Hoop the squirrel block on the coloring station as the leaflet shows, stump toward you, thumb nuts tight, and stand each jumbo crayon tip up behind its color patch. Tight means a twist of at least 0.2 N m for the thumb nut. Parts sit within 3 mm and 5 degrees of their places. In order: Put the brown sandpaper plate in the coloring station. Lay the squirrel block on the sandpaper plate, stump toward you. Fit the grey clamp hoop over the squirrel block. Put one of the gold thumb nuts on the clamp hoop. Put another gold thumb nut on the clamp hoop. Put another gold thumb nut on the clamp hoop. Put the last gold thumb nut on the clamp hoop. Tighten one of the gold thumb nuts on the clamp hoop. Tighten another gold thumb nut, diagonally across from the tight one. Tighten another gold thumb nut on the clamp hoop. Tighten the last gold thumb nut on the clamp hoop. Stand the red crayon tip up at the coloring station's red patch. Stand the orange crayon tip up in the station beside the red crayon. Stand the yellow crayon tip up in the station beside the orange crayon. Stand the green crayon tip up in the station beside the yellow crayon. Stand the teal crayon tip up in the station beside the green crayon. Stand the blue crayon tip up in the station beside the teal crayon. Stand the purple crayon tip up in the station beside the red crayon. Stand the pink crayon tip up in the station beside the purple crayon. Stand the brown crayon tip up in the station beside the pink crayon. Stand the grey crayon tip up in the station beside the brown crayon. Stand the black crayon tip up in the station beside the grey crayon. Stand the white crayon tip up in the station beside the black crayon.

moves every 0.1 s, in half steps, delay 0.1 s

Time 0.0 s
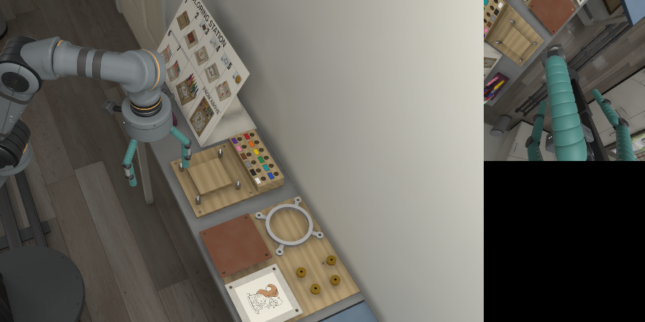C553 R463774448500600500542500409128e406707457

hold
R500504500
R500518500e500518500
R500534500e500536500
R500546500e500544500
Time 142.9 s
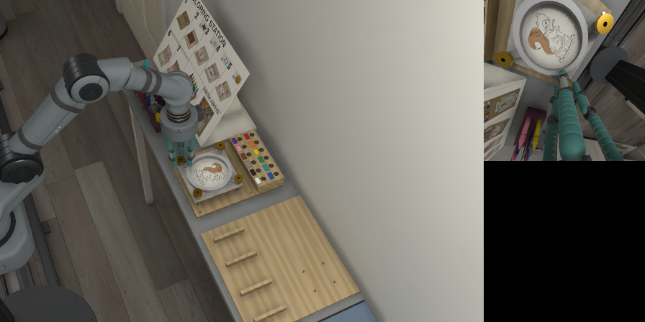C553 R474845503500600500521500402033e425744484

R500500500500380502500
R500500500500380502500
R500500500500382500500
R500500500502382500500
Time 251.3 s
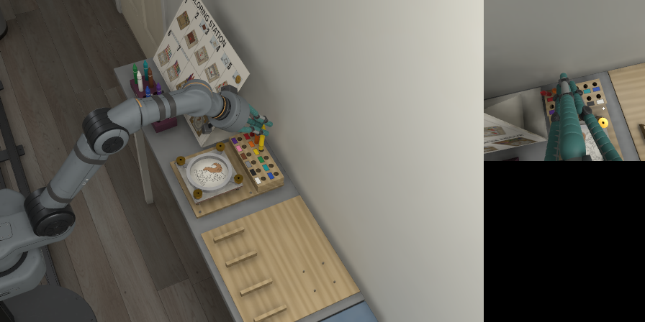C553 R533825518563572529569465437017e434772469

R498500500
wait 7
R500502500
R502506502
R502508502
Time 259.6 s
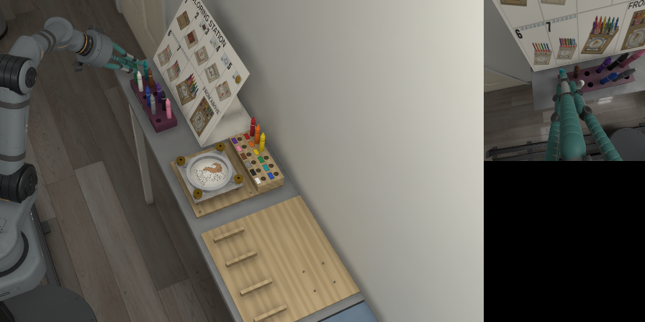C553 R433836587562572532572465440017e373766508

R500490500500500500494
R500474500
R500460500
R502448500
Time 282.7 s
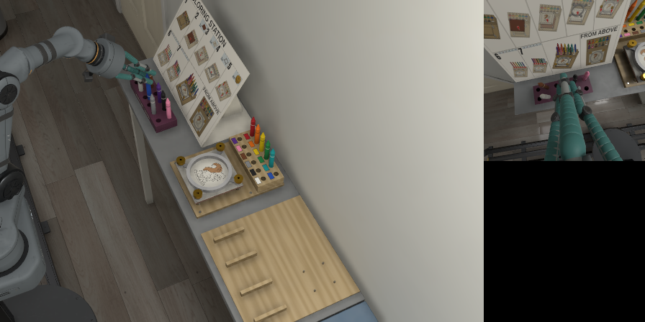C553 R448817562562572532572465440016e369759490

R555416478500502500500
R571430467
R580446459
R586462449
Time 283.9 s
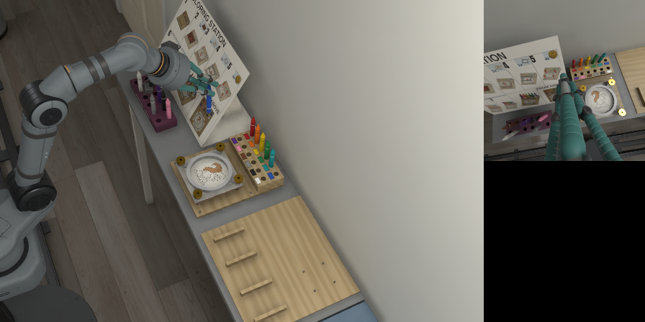C553 R496799529562572531571466439016e399759478

R579520431
R577524433
R577528433
R580532435e559520478
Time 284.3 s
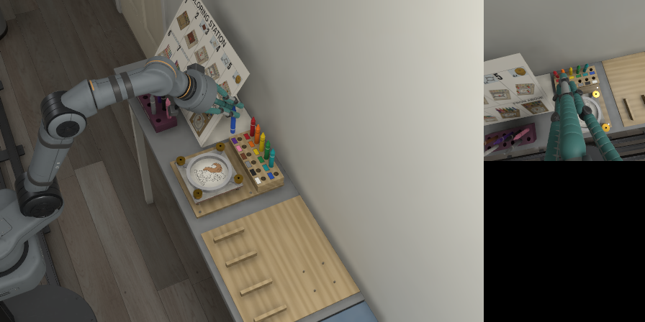C553 R515805512562572530570465438016e414762470

R580534437500502500500
R580540443
R578544449
R574550459
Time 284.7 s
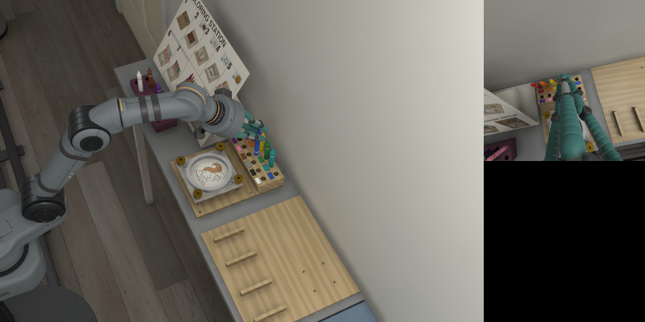C553 R530813500562573530570466437016e426767467

R565554475
R544550490502502498500
R520538501
R504518504
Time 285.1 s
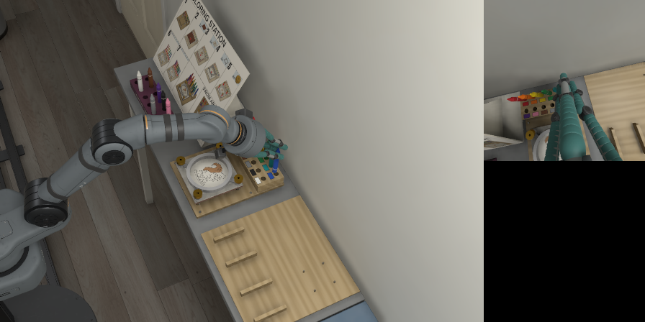C553 R543824495563572530569466437016e438775463

hold
hold
hold
hold
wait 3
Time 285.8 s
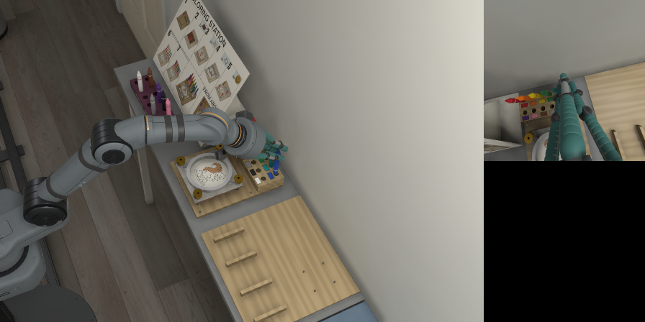C553 R543825496563572530569466437016e438775464

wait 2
R502502500
R504506502
R504508504
R504508504
R502508502
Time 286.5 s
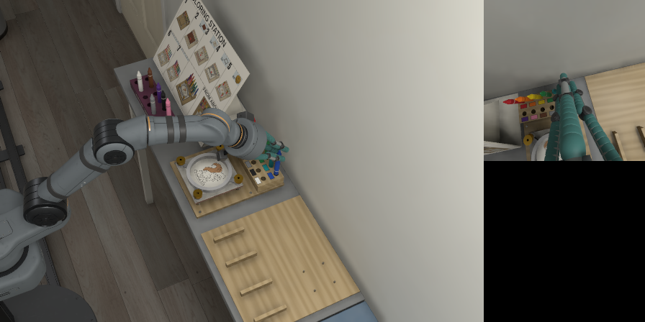C553 R543827496563572530569466437016e439776464

R500510500
R500512500
R500510500
R500510498
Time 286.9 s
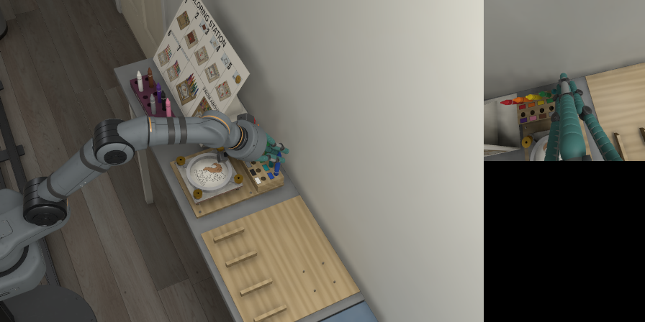C553 R544829496563572530569466437016e439776464

R500510498
R500512500
R500512502
R500510500
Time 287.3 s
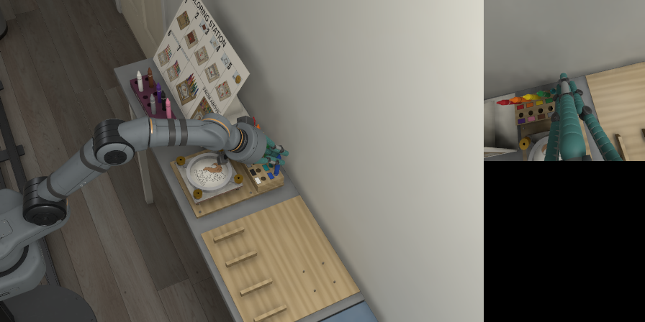C553 R544831496563572530569466437016e439776464

R498510500
R498512500
R500510500
R500508500
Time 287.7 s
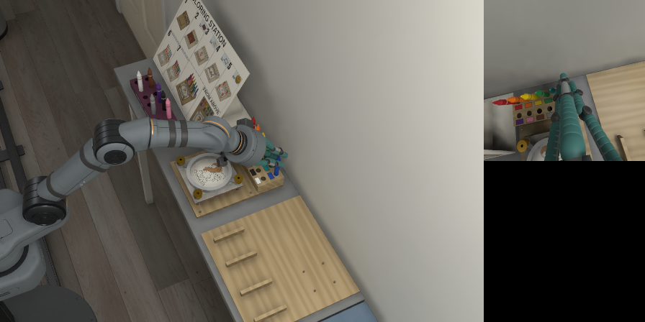C553 R543834496563572530569466437016e439776464

hold
hold
hold
R500500500498500500510
R500500500500500500505
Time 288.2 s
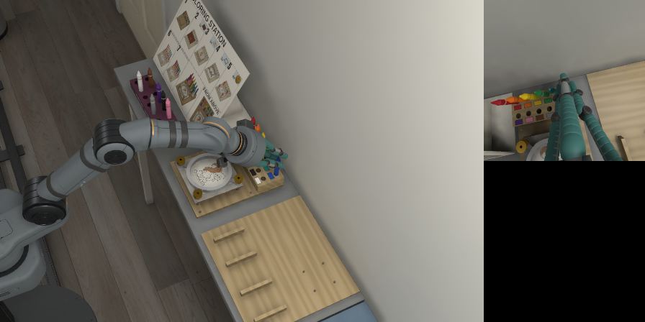C553 R543834496563572529569465437017e439776465

R500500502500500500500
hold
R494494498
R482480493
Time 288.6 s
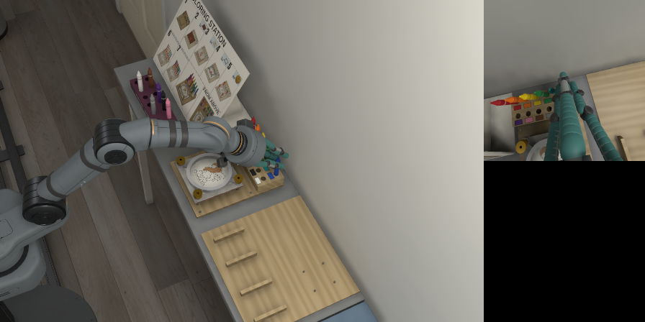C553 R543834496563572529569465437022e438776465

R466468491
R448464500500500500503
R431472519
R416480541
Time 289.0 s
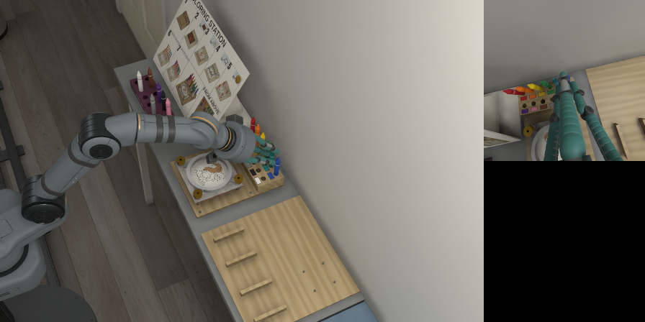C553 R535828496563571530569465437025e432770464

R408488558
R408494566498498502500
R411496568
R413496569
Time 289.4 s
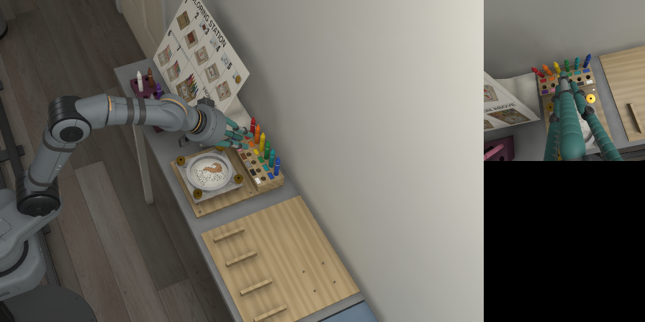C553 R513825510563572530570465437025e411762471

R413494571
R415492569500498500500
R417492569
R415494569498498502500
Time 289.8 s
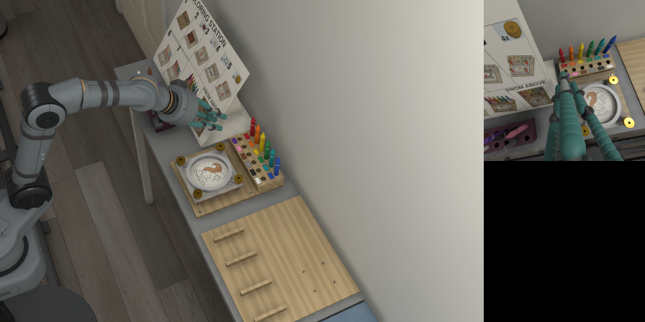C553 R495823525563571531570465438025e395759478

R413494569
R415496567
R414498565
R412502565
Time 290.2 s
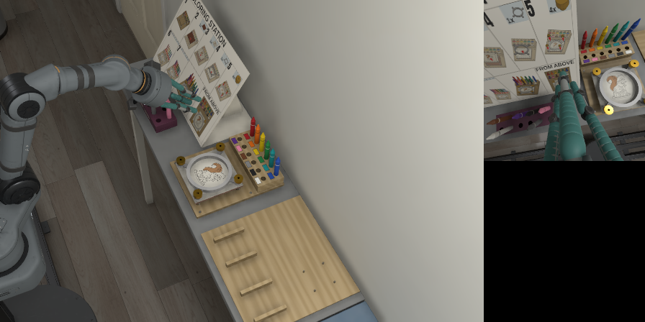C553 R478822539562572531571465439025e385759482

R410506566500498500500
R410510566
R414514561
R418518561e453514532
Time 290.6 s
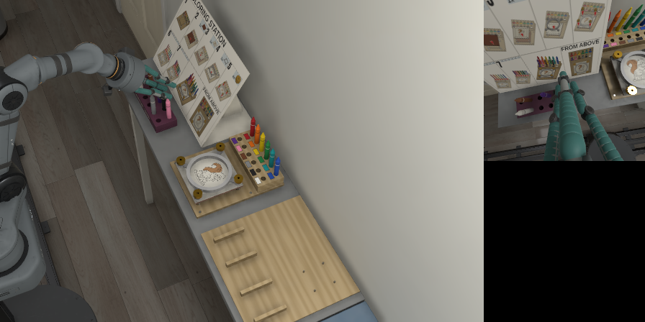C553 R459824553562572532571465439025e374759488

R436522553
R459524538
R483518523
R494508508500498500500
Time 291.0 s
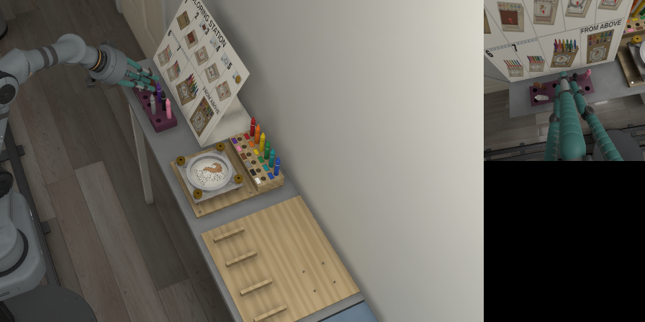C553 R447829563562572531571465439025e366762494

hold
R500500500
hold
hold
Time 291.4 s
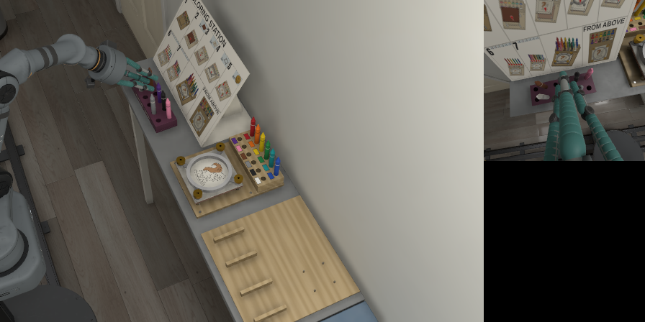C553 R447829563562572532572465440025e366762494

hold
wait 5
R508508504
R518516509500502502500
R524522511
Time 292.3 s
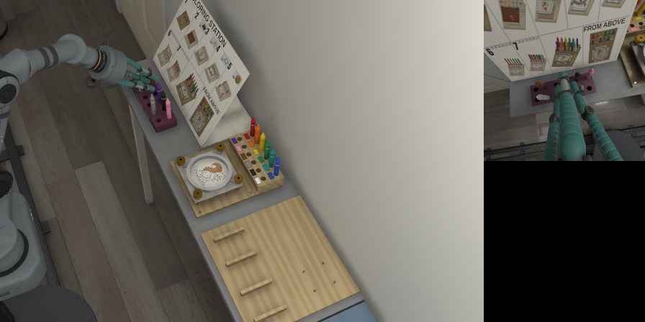C553 R448830564562572532572465440025e368763496

R522522511500500500500
R516522511
R514518509
R510512506
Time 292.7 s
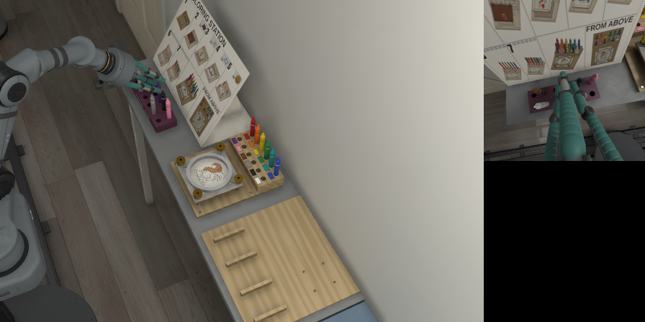C553 R452834566561572531572465440025e371765499

hold
hold
hold
R500500500500500500487
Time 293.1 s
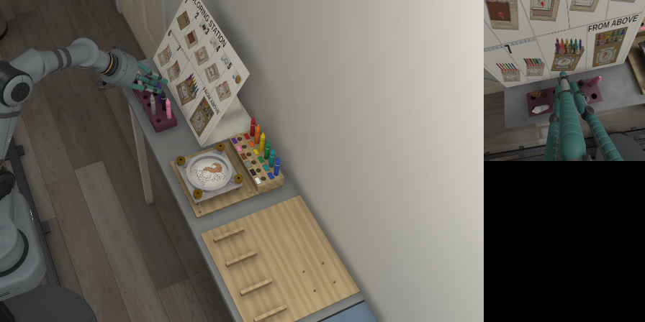C553 R453836567562572532572465440025e372766500

hold
hold
hold
hold
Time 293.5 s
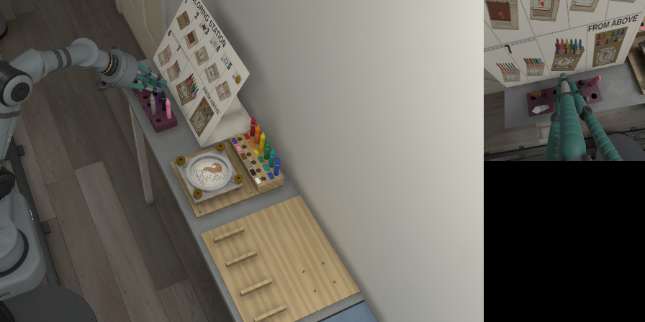C553 R453836567562572532572465440017e372766500

hold
R500496500500500500494
R500482500
R502464500
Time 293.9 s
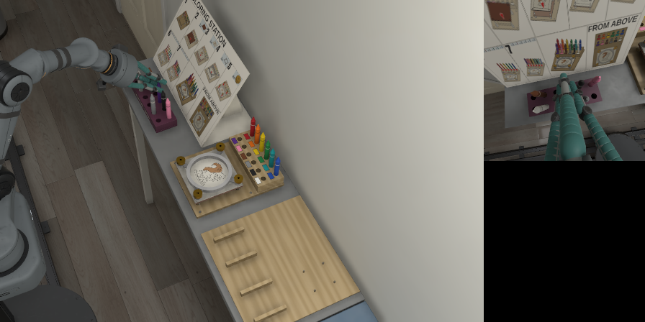C553 R453835567562572532572465440017e372766499

R506452500
R518448497
R546452488500496500500
R573458473500494500500
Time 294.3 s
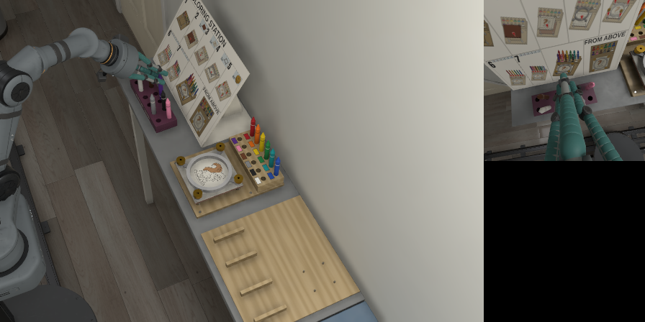C553 R456825566562572531572465440017e373764498

R584468453502492502500
R582472435502492500500
R571474421502492500500
R565478413500492500500
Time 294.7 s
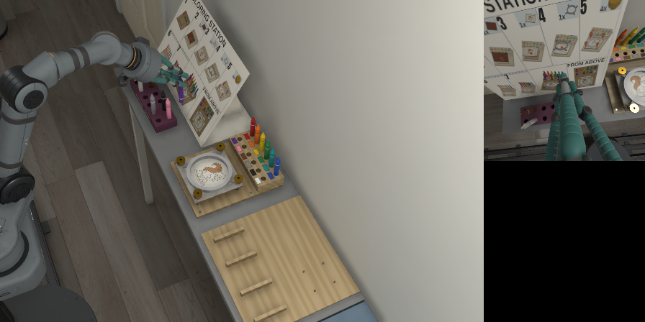C553 R475817552560572535575465444017e386761488

R561482410500490500500
R561486410500490500500
R567490415500490500500e544494454
R575498425500490502500e559502464
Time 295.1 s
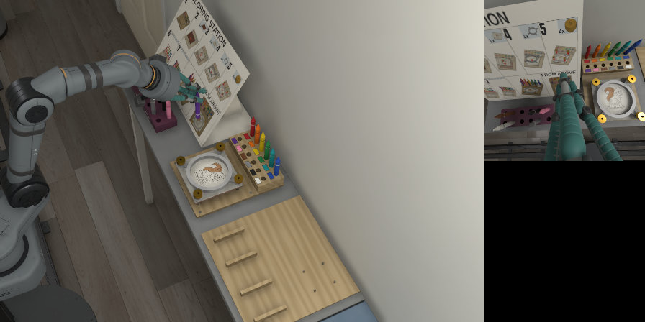C553 R487814535558572539578465449017e391758479

R588510447500490500500
R597522470500490498500
R594534496502492498500
R583542513502494498500
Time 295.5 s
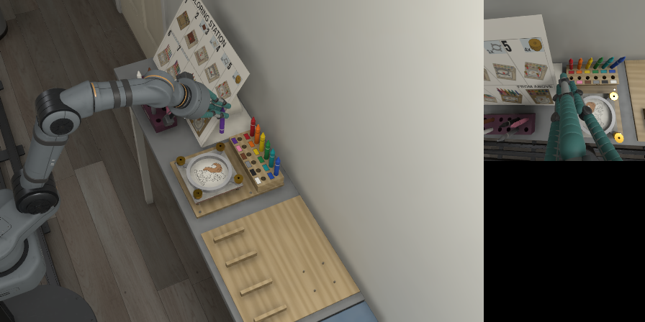C553 R506817525554573543582466454017e408761473

R555540516
R531532513
R512516508
hold
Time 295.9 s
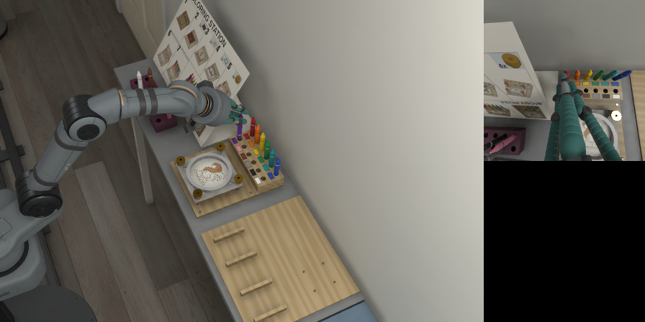C553 R517825528554572544583465456017e421767475

R498502502
hold
hold
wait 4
R500502500
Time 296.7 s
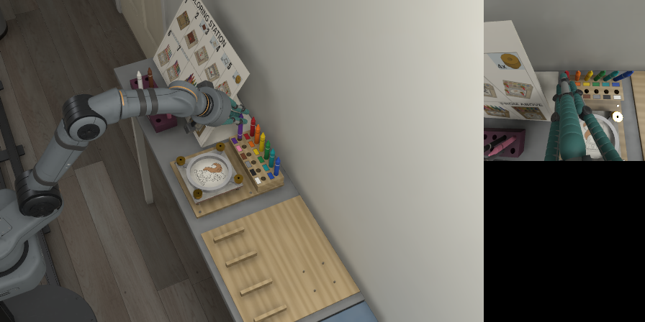C553 R517825528554572544583465456017e421767475

R500506500
R500510500
R500510500
R500510500
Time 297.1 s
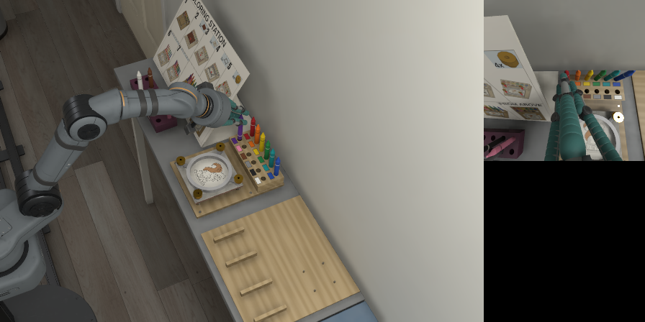C553 R517827528554572544583465456017e421768475

R500510500
R500510500
R500512500
R498512500
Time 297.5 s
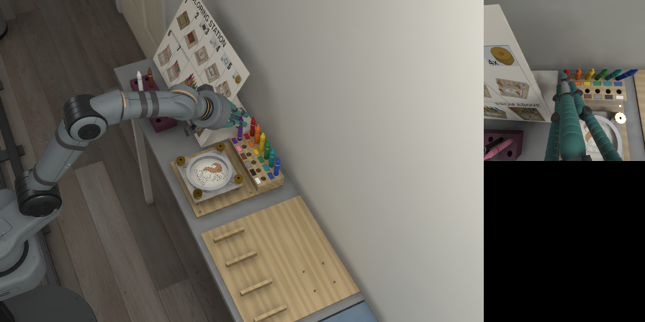C553 R517829528554572544583465456017e422768475

R500510500
R500510500
R500510500
R500510500
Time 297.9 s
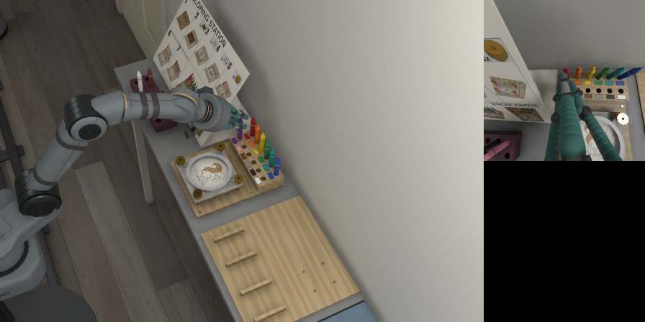C553 R517832528554572544583465456017e422768476

R500510500
R500512500
R500512500
R500508500
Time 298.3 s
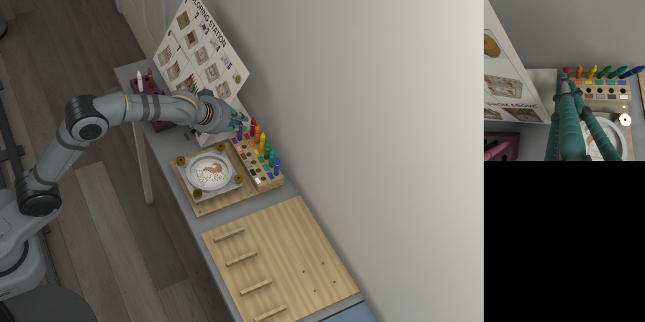C553 R517834528554572544583465456017e422768476

hold
hold
R500500500500500500510
R500500500500500500505
hold
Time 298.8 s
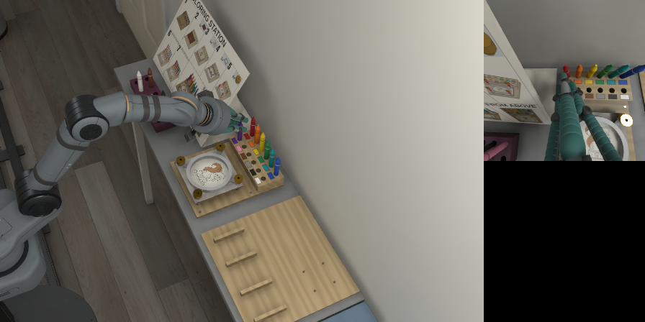C553 R517834528554572544583465456020e422768476

hold
R498498498
R490486492
R479474485
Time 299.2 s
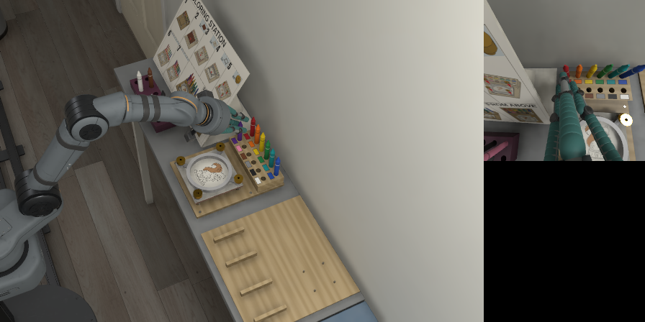C553 R516833527554572544583465456022e421768475

R463464479500500500503
R449460482
R426468497500504502500
R406482512498508502500
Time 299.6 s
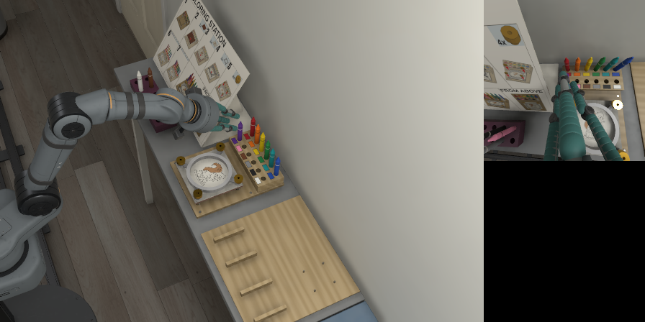C553 R507826524555571544582465455025e414763473

R399492528498510502500
R399498536498512502500
R404504542498512502500
R404504546498512502500
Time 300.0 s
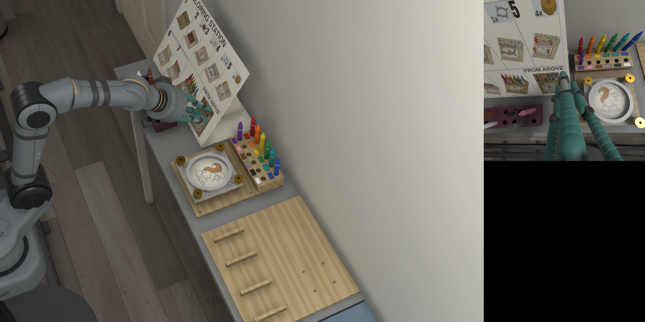C553 R483825531557572540578466448025e390757477

R404504548498514500500
R406504548498512500500
R410504546498510500500
R422506541498510500500
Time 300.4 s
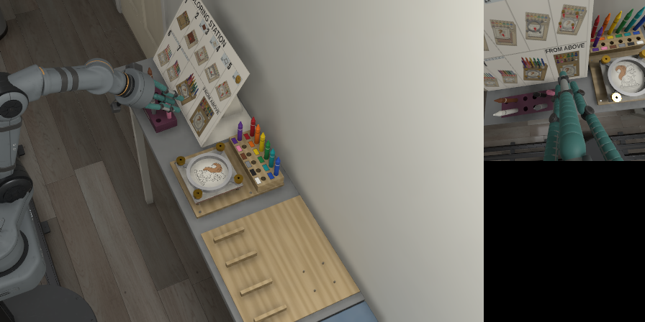C553 R465825541560572535575465443025e376757481

R445512534500508500500
R469516525
R488512512
R498504504
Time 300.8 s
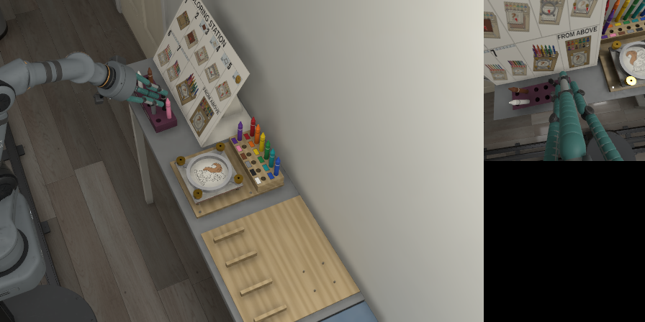C553 R455828547562572532572465440025e367758485

hold
hold
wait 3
R508510504
R516522509498502500500
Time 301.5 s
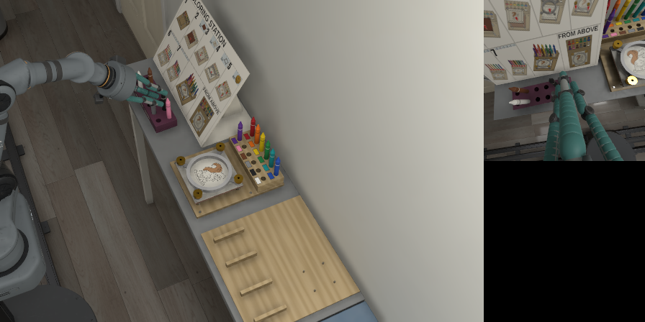C553 R455828547562572532572465440025e367759486

R523528513
R523526513500500500500
R520522509
R516520507
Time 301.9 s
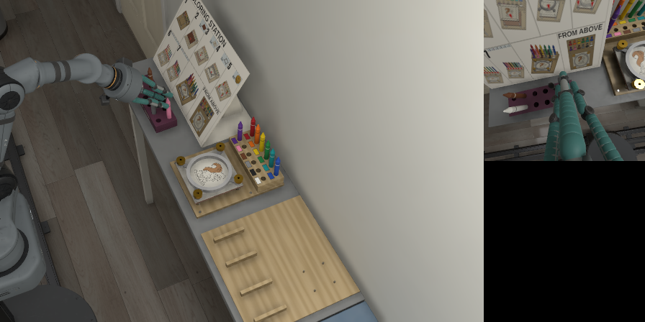C553 R459833550562572531572465440025e372761489

R510512506
hold
hold
hold
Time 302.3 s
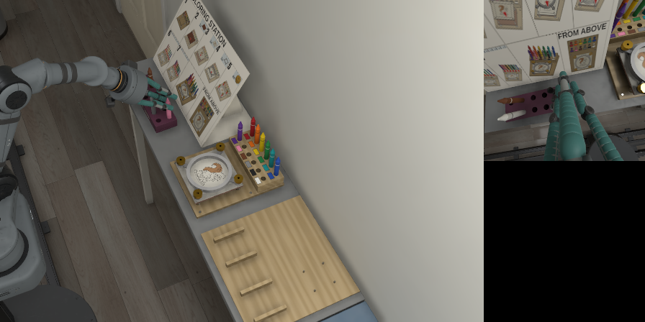C553 R462836551562572532572465440025e374762491

R500500500500500500487
hold
hold
hold
